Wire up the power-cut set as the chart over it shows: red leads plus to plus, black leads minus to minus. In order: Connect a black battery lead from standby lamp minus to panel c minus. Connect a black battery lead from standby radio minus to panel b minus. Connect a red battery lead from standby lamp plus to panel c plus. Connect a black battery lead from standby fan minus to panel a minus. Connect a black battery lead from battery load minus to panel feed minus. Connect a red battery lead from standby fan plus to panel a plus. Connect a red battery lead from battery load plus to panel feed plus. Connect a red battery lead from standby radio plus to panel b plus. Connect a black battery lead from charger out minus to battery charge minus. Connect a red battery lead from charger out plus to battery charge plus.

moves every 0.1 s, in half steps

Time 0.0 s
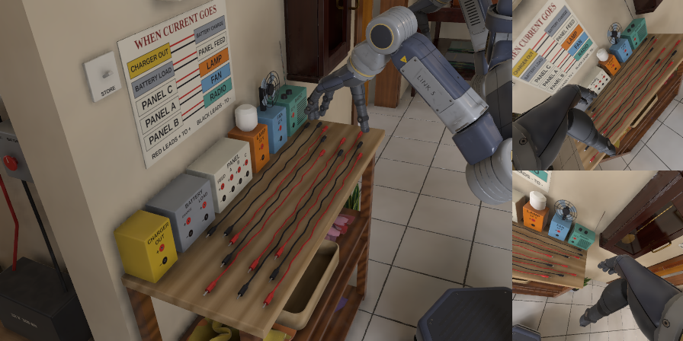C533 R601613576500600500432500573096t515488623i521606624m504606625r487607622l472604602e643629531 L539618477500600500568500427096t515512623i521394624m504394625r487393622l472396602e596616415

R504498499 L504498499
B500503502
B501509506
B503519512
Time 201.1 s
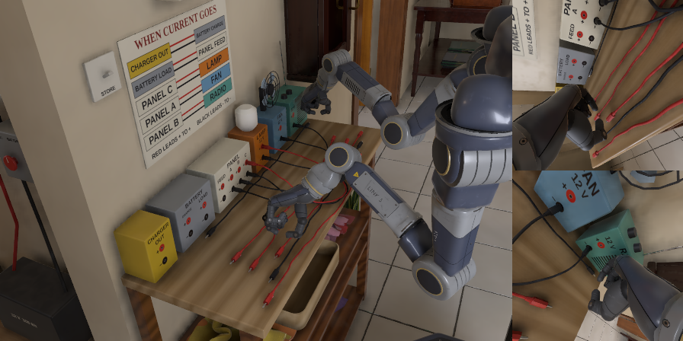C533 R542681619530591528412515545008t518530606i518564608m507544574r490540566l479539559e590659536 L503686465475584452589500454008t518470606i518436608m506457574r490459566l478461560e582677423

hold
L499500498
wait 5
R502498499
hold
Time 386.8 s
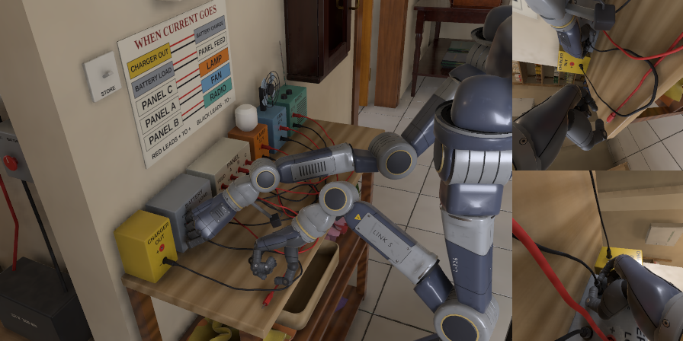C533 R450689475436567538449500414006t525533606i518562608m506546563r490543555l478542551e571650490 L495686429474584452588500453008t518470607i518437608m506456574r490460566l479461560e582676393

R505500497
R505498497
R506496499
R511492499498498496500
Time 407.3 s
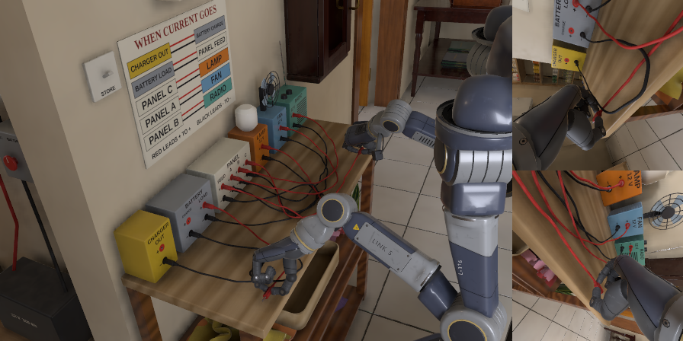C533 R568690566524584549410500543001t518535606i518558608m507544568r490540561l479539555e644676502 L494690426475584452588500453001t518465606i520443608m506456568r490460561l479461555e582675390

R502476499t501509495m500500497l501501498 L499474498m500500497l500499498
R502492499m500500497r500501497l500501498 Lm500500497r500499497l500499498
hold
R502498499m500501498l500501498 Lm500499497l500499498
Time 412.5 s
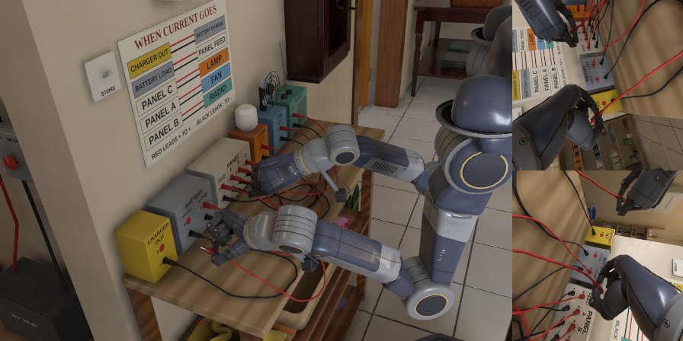C533 R489664485447557563423500436001t519535607i519557608m507545562r490543556l478542551e601671489 L466664431418558497503500400001t519465607i518443608m506454562r490456555l478457550e568677413

R425510447496470497500 L467500510500528500500
R426520453495470494500e447470489 L466504509500528500500i502509494m500500501
R428530461490468489500 L466508509500528500500
R430538469488468486500 L467510510501528497500
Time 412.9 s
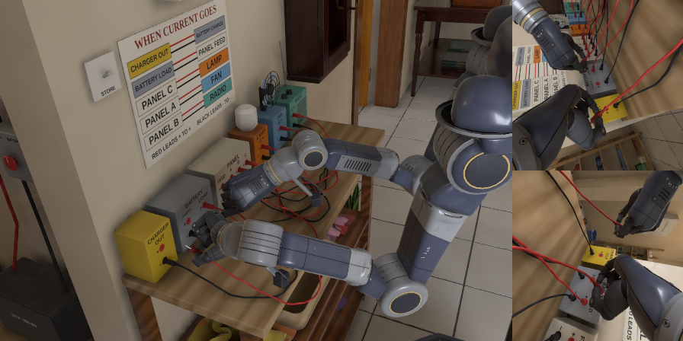C533 R472670474439564547440501420001t519535607i519557608m507545562r490543556l478542551e589665486 L458666433420558515482500402001t518465607i518443608m506454563r490456555l477458551e556674412

R432542477487468484500 L464514514500528496500
R434544482487470484500 L462518513497526495500
R450538495488480486500 L464522512497526495500
R468528508490492489500 L466524513497526495500
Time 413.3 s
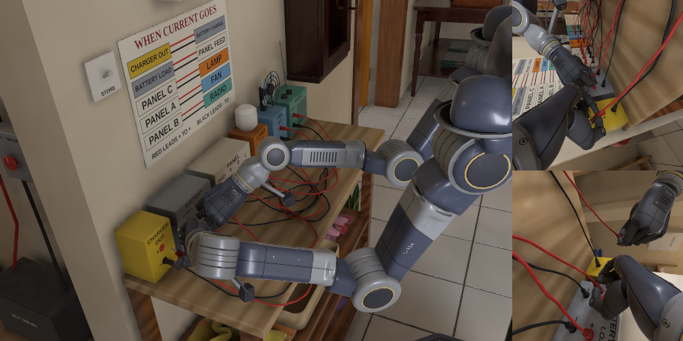C533 R459679470440574531455501411001t519535607i519557608m507545562r490543556l478542551e575654489 L449671437427562530462500407001t518465607i519443608m506454563r490456555l477458551e543669411

R483518511494500492500 L476520510498522496500
R491510509495500496500t501518489i503484489 L486514507498514496500t500489494i502511494r500500501l501500500
R497504506t500514492i502487492l500500499 L496506505499506498500t500490494i502510494
Rt500509495i501491495m500501499r500500499 L501500502t500490495
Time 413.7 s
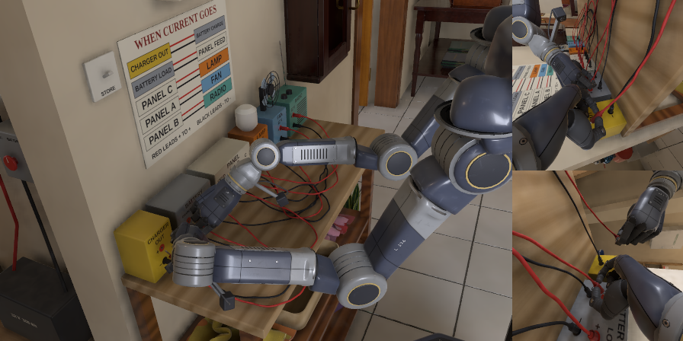C533 R456681472442576529455500411001t518535607i520557608m507545562r490543556l478542550e571650490 L446674438431563536454500411001t518465607i518443608m506454563r490456556l478458551e537664410

R503498501500500500500
hold
Rm500499501l501500501
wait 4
L504496503
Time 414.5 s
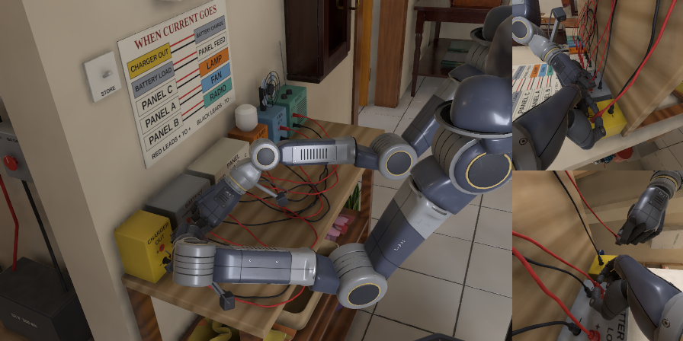C533 R456681472442576529455500411001t518535607i518557608m507545563r490543555l478542551e571650490 L446674438431563536454500411001t518465607i518443608m506454563r490456556l478458551e537664410

R504498503
hold
hold
hold
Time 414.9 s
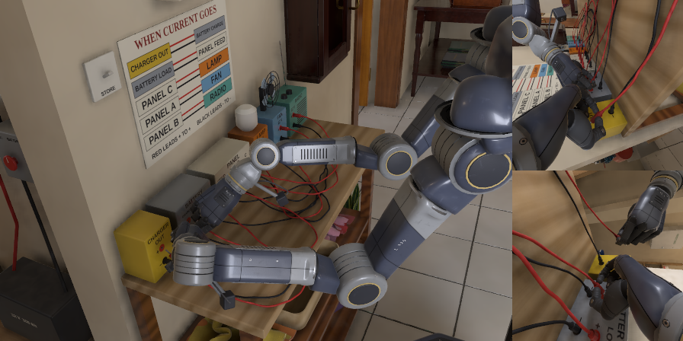C533 R456681472442576529455500411001t518535607i518557608m507545563r490543555l478542551e571650490 L446674438431563536454500411001t518465607i518443608m506454563r490456556l478458551e537664410

R498498505496498493500
R492500511493496488500
R489498510495496491500t501510494i502491494r500500501
R493502504t501509495i502491495
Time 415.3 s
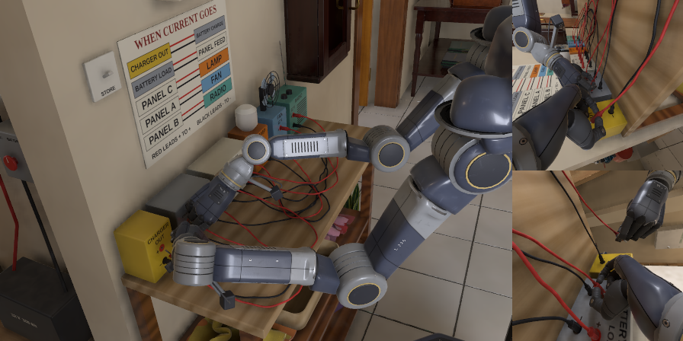C533 R454682473447581525457500410001t518535607i518557608m507545563r490543556l478542551e567645492 L446674438431563536454500411001t518465607i518443608m506454563r490456556l478458551e537664410

R494500501
R496500500
R496498502
R499498503
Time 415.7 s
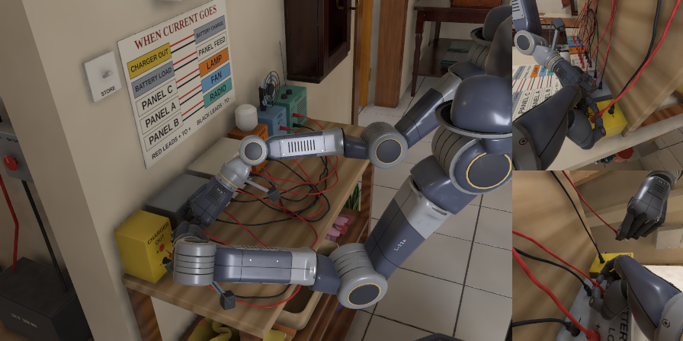C533 R453682473447581525457500410001t519535607i519557608m507545563r490543556l478542551e566643492 L447674438431563536454500411001t518465607i518443608m506454563r490456556l478458551e537664410

R502492504501500502500
R502486504503500505500t500510494i502491494
R502486504504500507500t500512493i502489493 L503498501
R500488504502500508500t500514492i502487492
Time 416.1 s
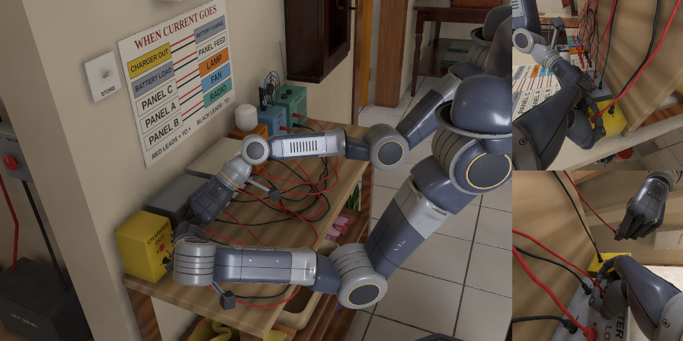C533 R453681474444579527457500410001t520535606i521557607m507545563r490543556l478542551e567645492 L446674438431563536454500411001t518465607i518443608m506454563r490456556l478458551e537664410

R499488503t500516491i501486491
Rt500518489i501484489
Rt501520487i504482487
R500494504
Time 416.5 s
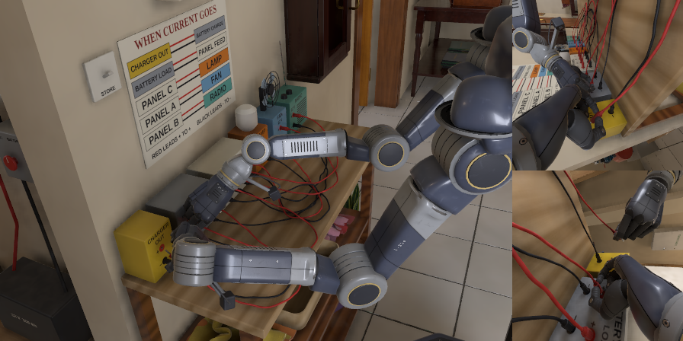C533 R453680473443578527457500410001t520535607i519557607m507545563r490543556l478542551e567645492 L446674438431563536454500411001t518465607i518443608m506454563r490456556l478458551e537664410

Rt500520487
hold
hold
R498494505506502511500
R496496505509502518500
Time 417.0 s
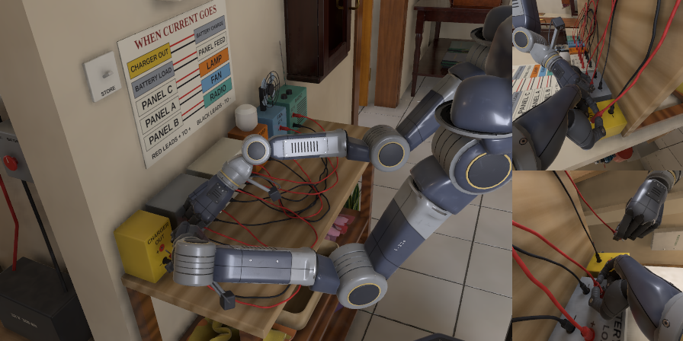C533 R453680474442576528457500410001t520535607i519557607m507545563r490543556l478542551e568646492 L446674438431563536454500411001t518465607i518443608m506454563r490456556l478458551e537664410

R495494507509500522500
R490492512509500522500
R486490516506500515500
R482490518
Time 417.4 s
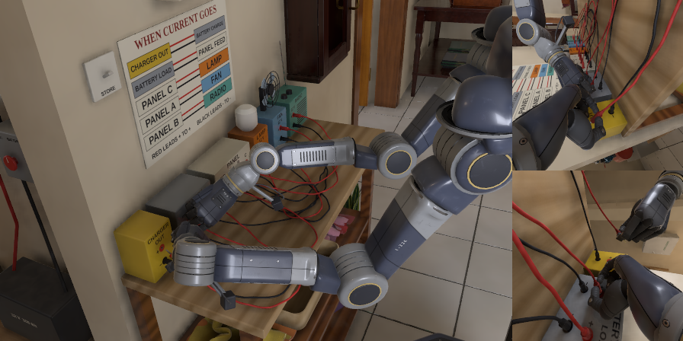C533 R452680474433567532458500409001t521535607i519557607m507545563r490543556l478542551e571650492 L447674438431563536454500411001t518465607i518443608m506454563r490456556l478458551e537664410

R480490522
R480492522i503483489
R482492521
R485492519
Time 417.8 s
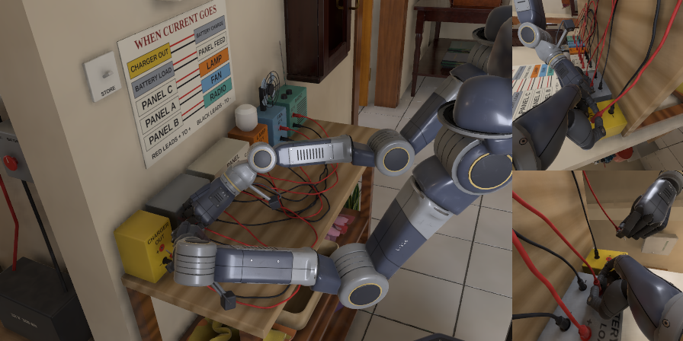C533 R450680475432567531458500409001t523535605i519557607m507545563r490543556l478542551e570648492 L447674438431563536454500411001t518465607i518443608m506454563r490456556l478458551e536664410

R486492516
hold
R492494511
R496494509
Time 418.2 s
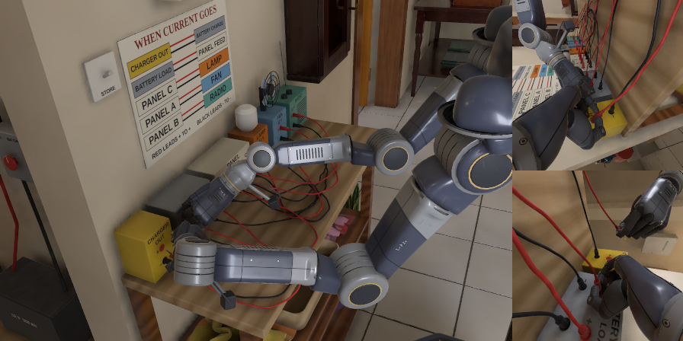C533 R450680475432566532458500409000t523536605i519557607m507545563r490543556l478542551e569648492 L447674438431563536454500411001t518465607i518443608m506454563r490456556l478458551e536664410

R497494508
R497496508501502502500
hold
hold
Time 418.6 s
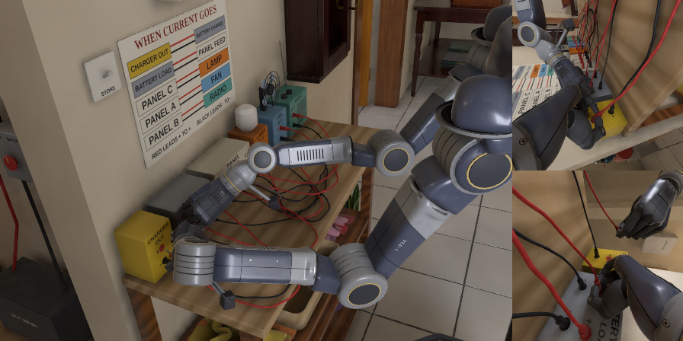C533 R450680475432566532457500410000t523536605i519557607m507545563r490543556l478542551e570649492 L447674438431563536454500411001t518465607i518443608m506454563r490456556l478458551e536664410

Rt498514492i502486492
Rt499505498i500495498
Rt500499500i500501500
Rt500498500i500502500
Rt500496502i500503500
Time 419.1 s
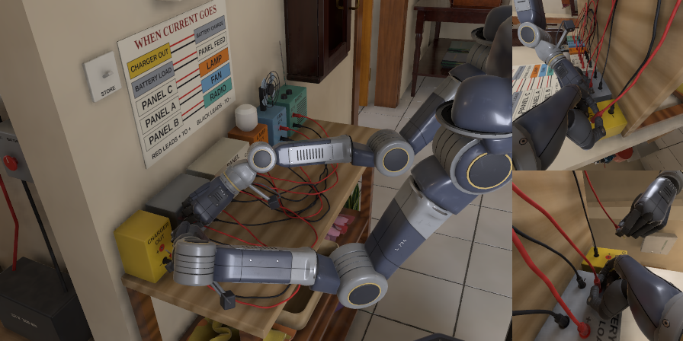C533 R449679476432566533457500410002t523534605i519559607m507545563r490543556l478542551e570649492 L446674438431563536454500411001t518465607i518443608m506454563r490456556l478458551e536664410

Rt500496500i500503500
hold
Rt500500499
R504498498i500501500m500500501
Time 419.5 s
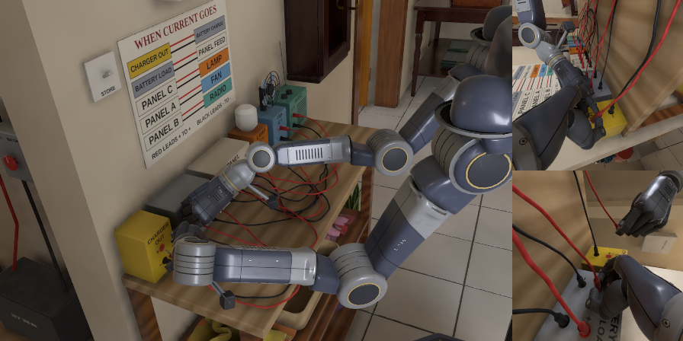C533 R449679476432566533457500410007t523531605i519562607m507545563r490543556l478542551e570649492 L446674438431563536454500411001t518465607i518443608m506454563r490456556l478458551e537664410

Rt497500500i499501500m500499505r500500503l500499501
R504498498t496499501m500498507r500498506l501498505
Rt496499501i499501500m500498507r500496505l500498504
R506498499t497499501m499500506r500498505l500500504
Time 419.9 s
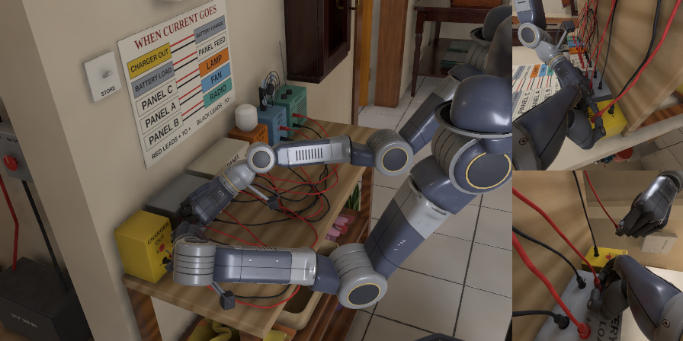C533 R449679476432566533457500410007t519531606i518563607m507543569r490541561l479540555e570649492 L446674438431563536454500411001t518465607i518443608m506454563r490456556l478458551e537664410

R506500499m499501504r500500503l500499504
Rm500501503r500501503l501499504
R504500500r500500502
Rm500500501
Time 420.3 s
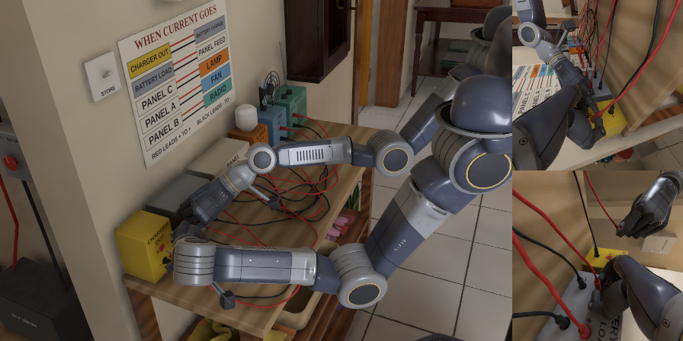C533 R449680475432566533457500410008t518530606i518564607m506543574r490541565l479539559e570649492 L446674438431563536454500411001t518465607i518443608m506454563r490456556l478458551e537664410

R506498499r500499501
R506498499
hold
R504498498
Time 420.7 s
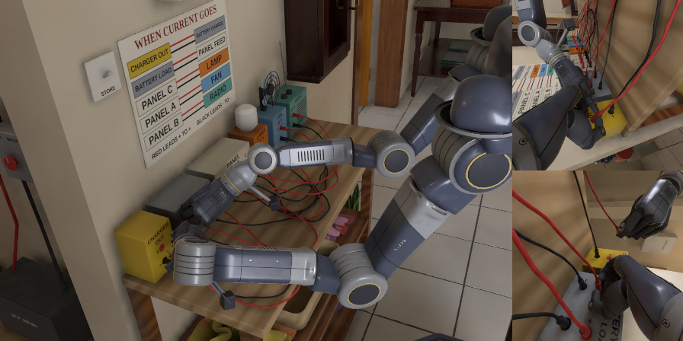C533 R450680475432566532457500410008t518530606i518564607m506543574r490540566l479539559e570650492 L446674438431563536454500411001t518465607i518443608m506454563r490456556l478458551e537664410

hold
R504500500
R504500500
R506498499
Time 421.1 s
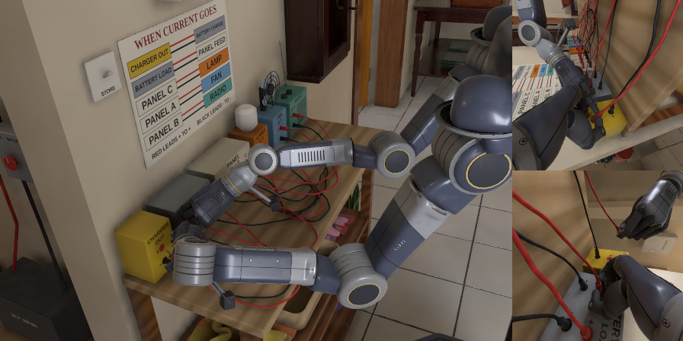C533 R450680475432566533457500410008t518530606i518564607m506543574r490540566l479539559e571650492 L446674438431563536454500411001t518465607i518443608m506454563r490456556l478458551e537664410

R506496499
R508494498499500498500
R512490498497502495500
R514488497496504493500
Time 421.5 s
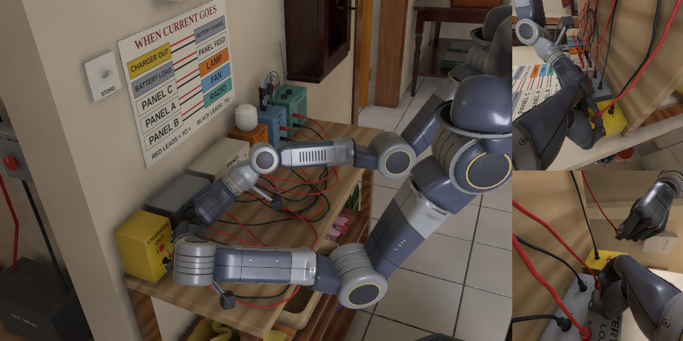C533 R451679474433567532456500410008t518530606i518564607m506543574r490540566l479539559e571650491 L446674438431563536454500411001t518465607i518443608m506454563r490456556l478458551e537664410

R516488496496504493500
R514488497496504493500
R512490498
R510492497498502496500
